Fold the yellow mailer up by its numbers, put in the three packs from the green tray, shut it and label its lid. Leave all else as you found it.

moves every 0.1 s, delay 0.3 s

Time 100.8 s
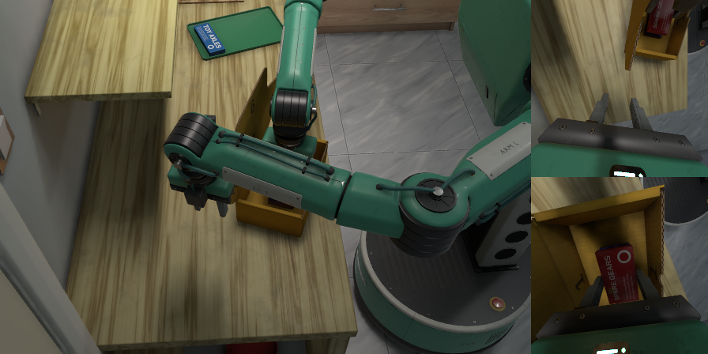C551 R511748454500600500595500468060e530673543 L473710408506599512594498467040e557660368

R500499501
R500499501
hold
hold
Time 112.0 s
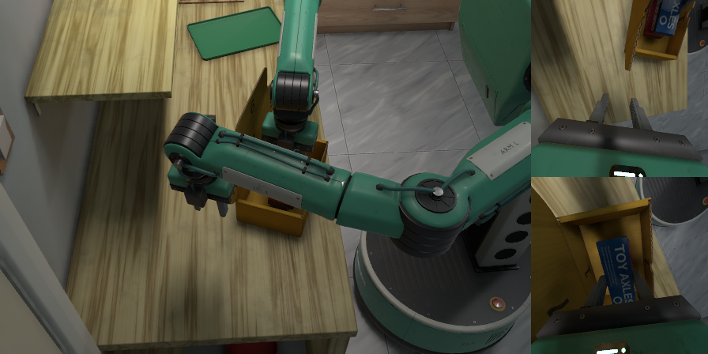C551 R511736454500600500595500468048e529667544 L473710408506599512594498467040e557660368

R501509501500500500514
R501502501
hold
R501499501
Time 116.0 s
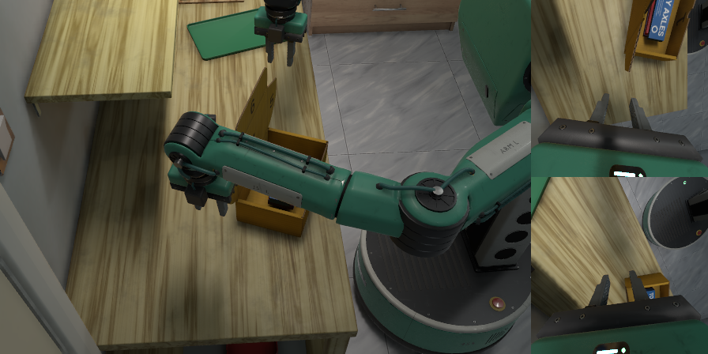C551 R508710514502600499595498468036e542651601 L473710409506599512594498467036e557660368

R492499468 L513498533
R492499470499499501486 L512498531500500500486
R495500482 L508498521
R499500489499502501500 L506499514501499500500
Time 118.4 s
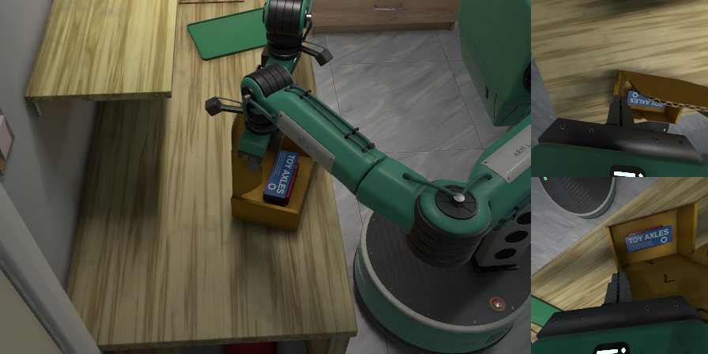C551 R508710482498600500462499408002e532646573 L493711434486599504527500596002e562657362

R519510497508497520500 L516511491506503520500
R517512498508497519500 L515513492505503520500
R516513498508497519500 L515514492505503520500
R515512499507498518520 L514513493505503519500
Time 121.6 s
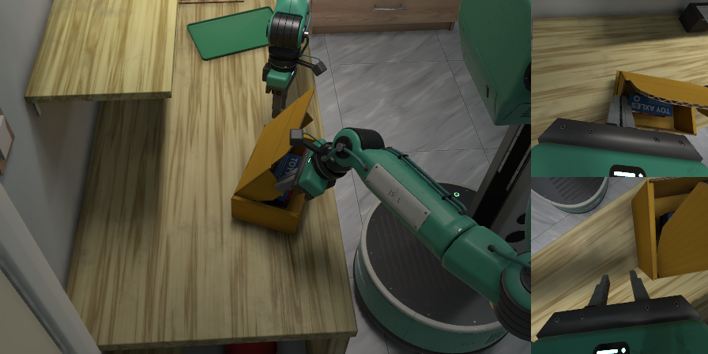C551 R505740502495598479468478408038e539660597 L506719429441578522534500594002e590668340

R487503488490498499500 L543473493495507505500
R486502483491498498500 L554480497490512507500
R485503478492498497500 L546483502490513506500
R484503474493498497500 L530483507491512503500e511491496
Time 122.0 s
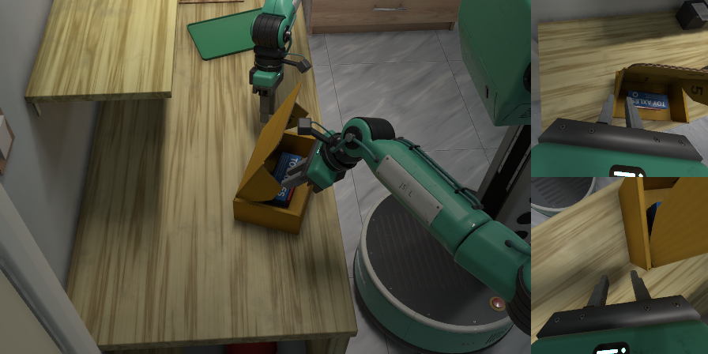C551 R498743499497593464470465411041e540666599 L515711427440577522539505592021e598664336

R485502471493498497500 L516481514491512500500e492487503
R487501469494498497500 L509477520489512499497e477483508
R489501469496498497500 L504473524488513497500
R491500469497498497500 L500470528487515496500
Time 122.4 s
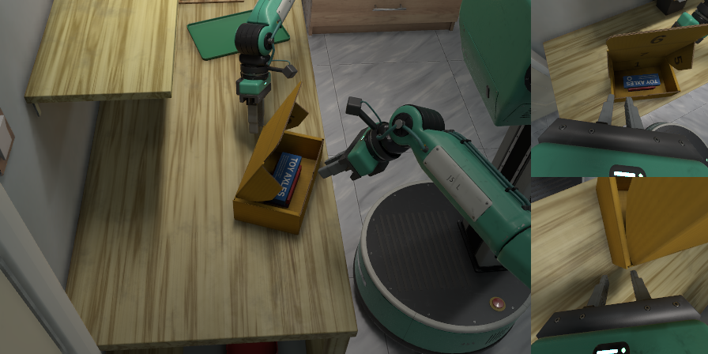C551 R492744490502589455471458414041e538671594 L529704428439576522553518583021e606662333

R493499469498499498500 L493472530487515496500
R494499470498499498500 L486479530488514497500
R497497472 L477487528490513498500
R500497476 L473492525492512498500
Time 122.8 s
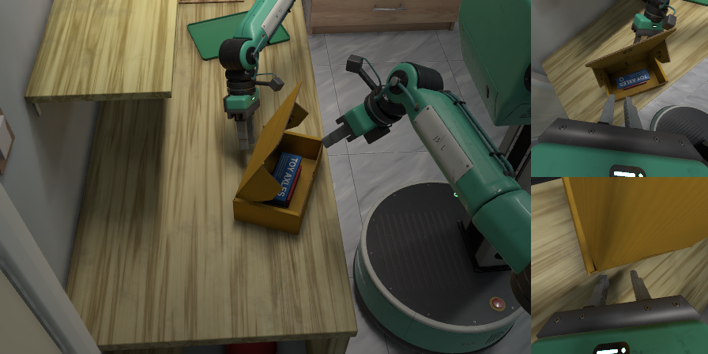C551 R487745475508586450471454416041e533677578 L529692439447583519571530564018e589651341

R501497485 L481496517495507499500
R501497494 L493498508498503500500
L500498502
hold
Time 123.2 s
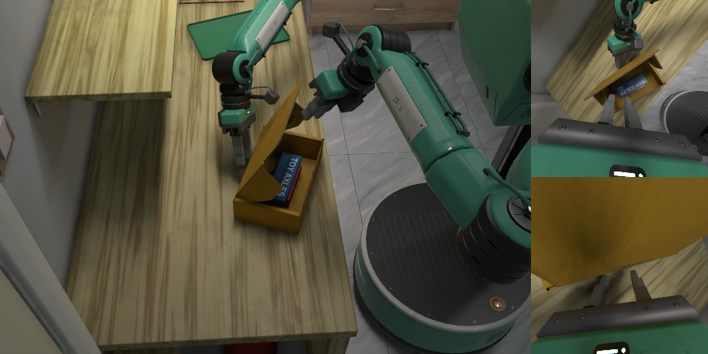C551 R486744465510585449471453416041e531678569 L520688449453587516581535548018e574646352

hold
hold
hold
hold
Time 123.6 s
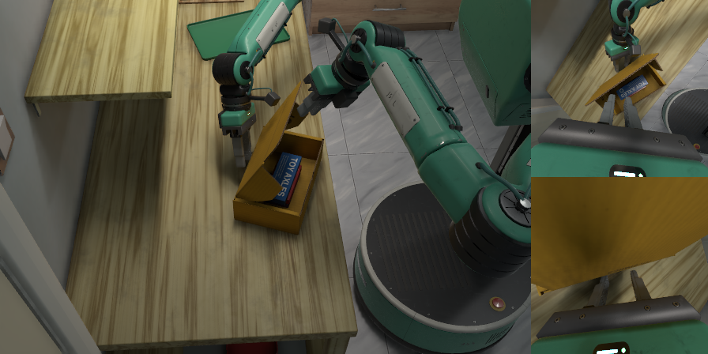C551 R486743464509585449471453416041e531678569 L519688449453587517581535547018e574646352

hold
L501500502
hold
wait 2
R502499501 L497498503
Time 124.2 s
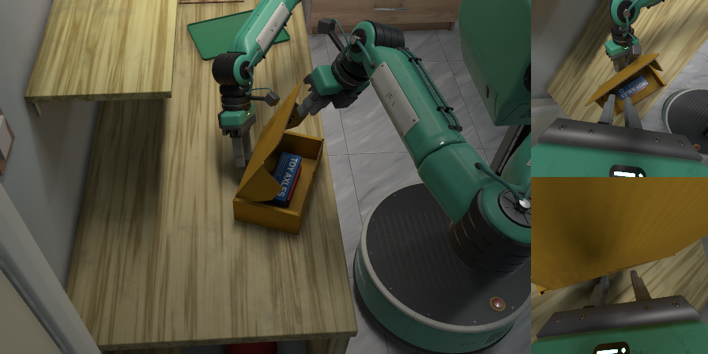C551 R486744465509585449471453416041e531678569 L519688450453587517581535547018e574646352

R503498500499499500500 L491498505
R503498500 L488499506500499500500
R503498500 L488499506
R503498500500499500500 L489499505500499500500e492497508
R503497500 L489499505
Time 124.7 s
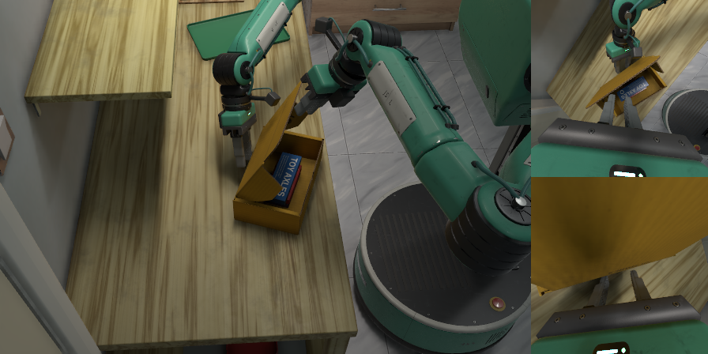C551 R486743464510585449471453417041e531678569 L517688450453587517581535547018e573646354

R503498499 L491502505499499500500
R502498500 L494507503
R502498500500499500500 L502511500500500500500
L511514498
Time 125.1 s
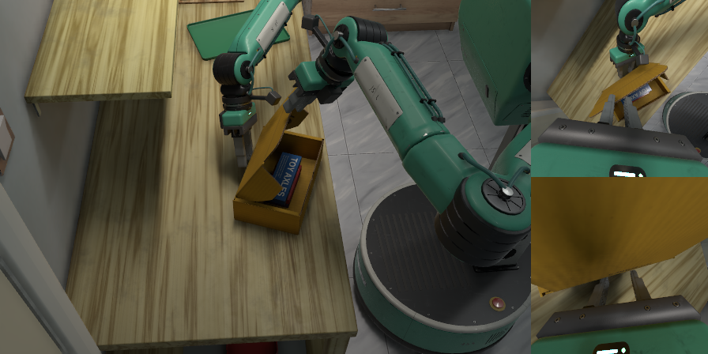C551 R487743464511585449472453416041e531678569 L511688453453587516580535548018e569645357

L516518496
L515521496
L513522497
L512523497500500501500
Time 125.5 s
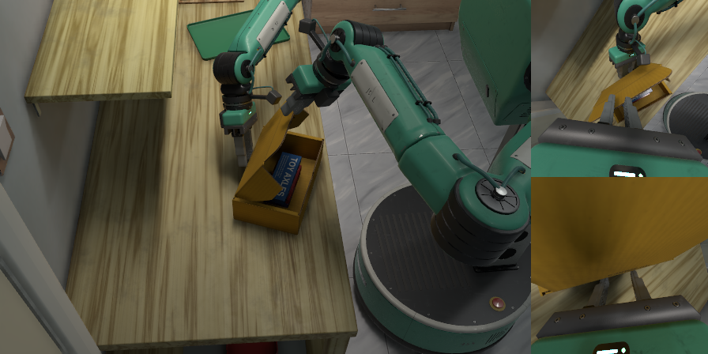C551 R487742464511585449473453416041e531677569 L512691452453587516580535549017e569647356

L511523498500500502500
L509523498501500503500
L507522499501500503500e503512497
L504523499e501511498
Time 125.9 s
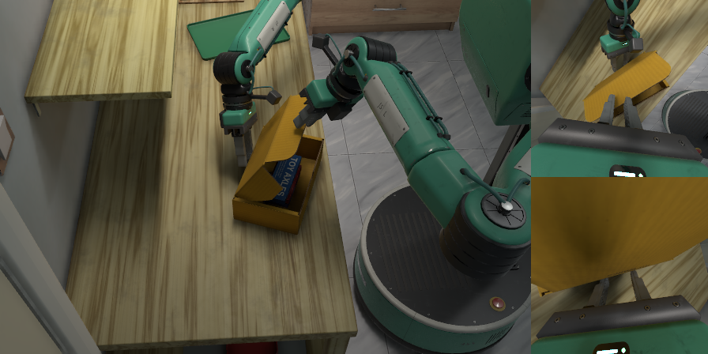C551 R487743464510585449473453416041e531677569 L519700450452586516580535549018e572652353

L501523501e498510501
L498523501499500499500
L496522502499500498500
R501496501500500500478 L496520502499500496500
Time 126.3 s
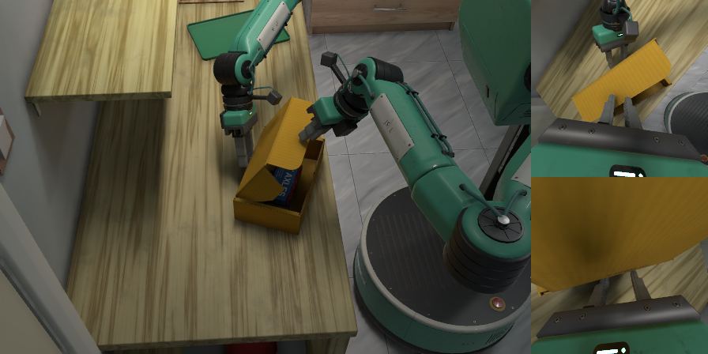C551 R487743464511585449473453416041e531678569 L521709450449585517579537549017e573657352

R500485501 L498516502499500496500
R501472500500500500478 L499509501
R509464498 L500506501499500499500
R519463495500500500494 L501505501499500498500
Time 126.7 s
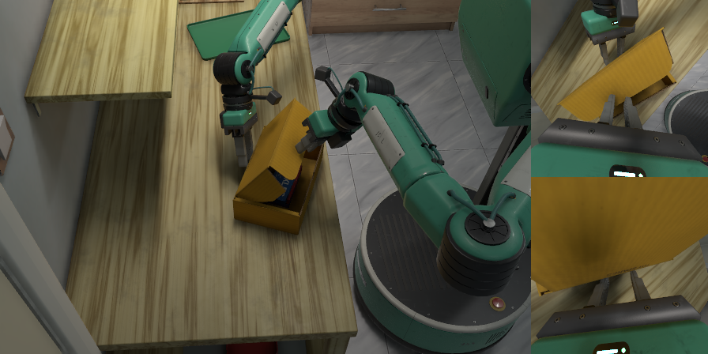C551 R487742464511585449473453416020e531677569 L519718450453587516580535549017e571660353

R526464493 L501504501
R528469492 L502505501499500498500
R524485493 L504509500
R517500496 L507513499500500498500
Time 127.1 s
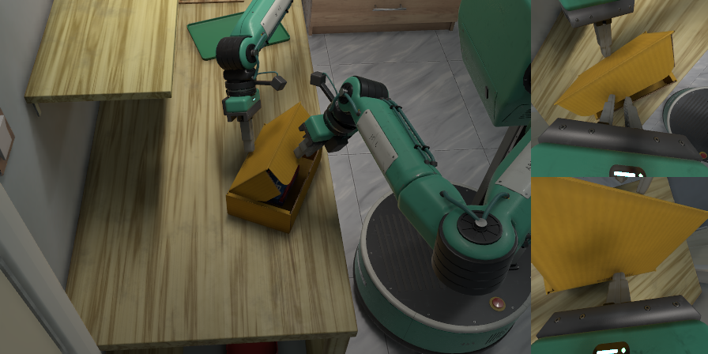C551 R490729463511585449473453416000e531670571 L519720450455588515581534548018e570661354

R513508497 L508515498500500498500
R512509497 L508514498499500498500
R511510497 L508514499499500498500
R510511498 L507514500499500498500
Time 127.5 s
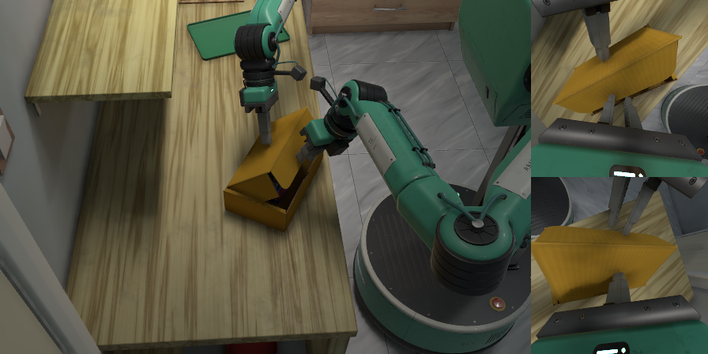C551 R500723460510585449473453416000e531665573 L521725450457589514582531548017e571663354

R509512498 L506514500500500498500
R509513498 L506514500500501498500e500504500
R508514498 L506511500
R508514498 L505507500
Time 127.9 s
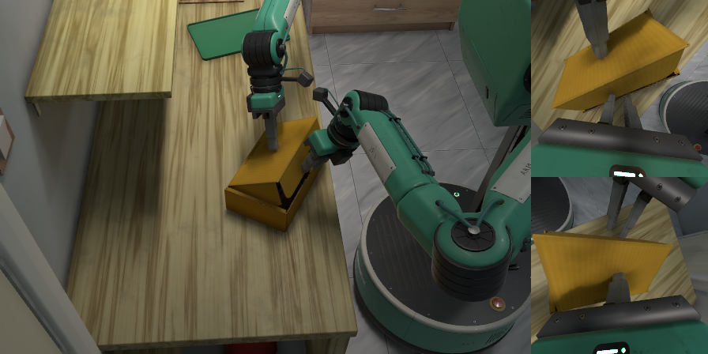C551 R504726459510585449473453416000e531667573 L524731448461591512583529548017e571666354

R506512499 L504504501
R504509500
hold
L500498501
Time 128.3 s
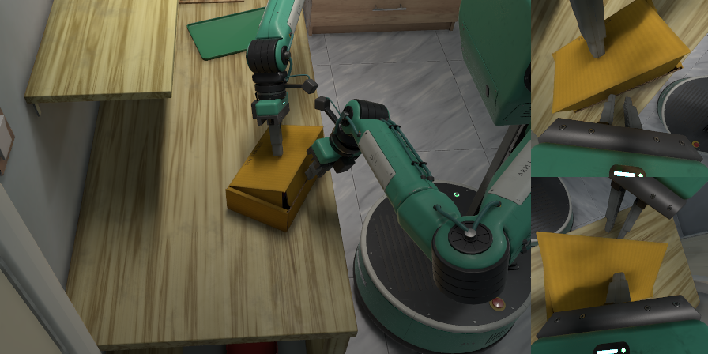C551 R506730458510585449473453416000e531668573 L526736448462592513583528548017e571668353

hold
hold
R502505504500506500500 L503492496499507500500
R503508507500512500500 L506485490498514499500
R503512508500513500500 L508483487497518499500
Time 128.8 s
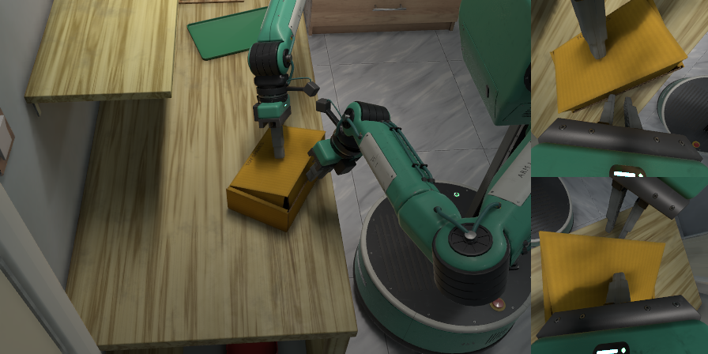C551 R506731458511585449473453416000e531669573 L527737448462592513584528547017e571668353

R503515506500511500500e501498505 L507483487497518499500
R502514504 L500484487497517497500
R501505504500502500510 L492483488498516495497
R504486509500501500500 L490486491498513495500
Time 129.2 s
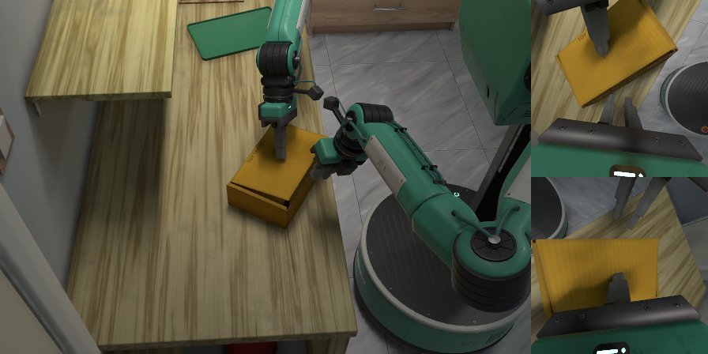C551 R507734460503585447461453421000e531668576 L529731444466593517592528529018e576664349

R508470518499501502514 L492489494499509496500
R513465530496503506500 L495491496500507498500
R520470542494504509506 L496492497500507499497e501494499
R524476552492505511500 L496493498499507498500
